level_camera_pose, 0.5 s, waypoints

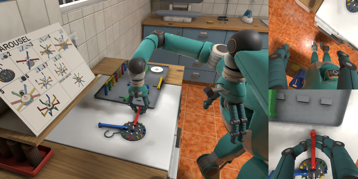R 20 570 711, 5 100 -1, 98 -5 -17, 8, tips 0 -13 145, 12 13 146, -12 12 147. L 259 383 428, 0 100 0, -26 0 97, 126, tips 0 75 145, 12 -74 147, -12 -74 147. Base. Camera 589, 0 54 84, 100 1 0
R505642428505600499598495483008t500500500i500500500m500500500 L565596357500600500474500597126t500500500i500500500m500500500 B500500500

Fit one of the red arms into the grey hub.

R505634432504600499598496483020t500494500i500505500m500506500
